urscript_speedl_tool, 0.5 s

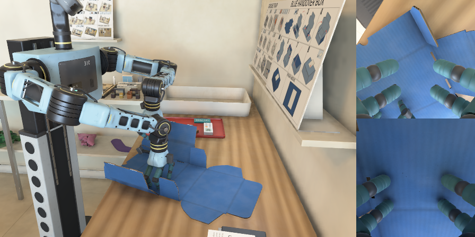R -64 586 909, 0 100 0, 43 0 90, 58, tips 18 -37 119, 19 37 119, -19 37 119, -19 -37 119. L -106 490 1089, -6 99 11, 84 -1 54, 36, tips 19 27 111, 19 -26 111, -19 -26 111, -19 26 111. Base. Camera 592, 0 35 94, 100 -1 0

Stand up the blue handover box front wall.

speedl(in_tool([0.000, 0.000, 0.000, 0.00, 0.00, 0.00]), a=5) # right
rq_move(107) # right
set_thumb([0.000, 0.000, 0.000]) # right
set_index([0.000, 0.000, 0.000]) # right
set_middle([0.000, 0.000, -0.002]) # right
set_ring([0.000, 0.000, 0.000]) # right
speedl(in_tool([-0.031, -0.146, 0.045, -0.38, -0.31, 1.54]), a=5) # left
rq_move(204) # left
set_thumb([0.000, -0.008, -0.004]) # left
set_index([0.000, 0.012, -0.005]) # left
set_middle([0.000, 0.011, -0.006]) # left
set_ring([0.000, -0.012, -0.007]) # left
set_base([0.000, 0.000, 0.000])
